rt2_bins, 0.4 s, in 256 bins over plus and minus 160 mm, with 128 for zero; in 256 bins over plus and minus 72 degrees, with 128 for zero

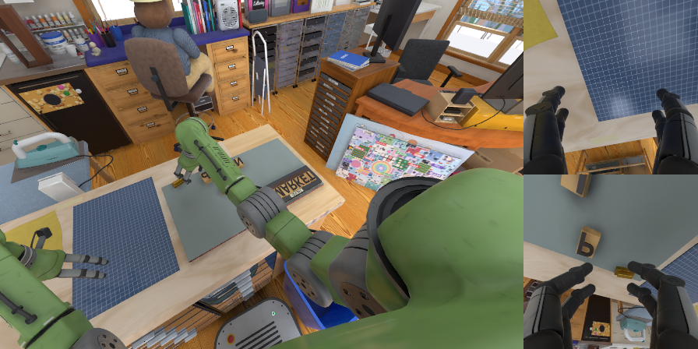R 669 4 89, 29 21 -93, -58 82 0, 49, tips 18 -33 146, 18 32 147, -18 33 147, -18 -32 146. L 436 386 95, 2 1 -100, -18 -98 -1, 126, tips 18 74 147, 18 -74 147, -18 -74 147, -18 74 147. Base. Head -26 51. Camera 102 -32 696, 56 -27 -78, -44 -90 0

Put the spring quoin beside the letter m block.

0 159 176 123 132 122 104 156 128 128 128 128 128 128 128 128 128 128 128 128 128 128 128 128 128 128 0 128 128 128 128 128 128 128 128 128 128 128 128 128 128 128 128 128
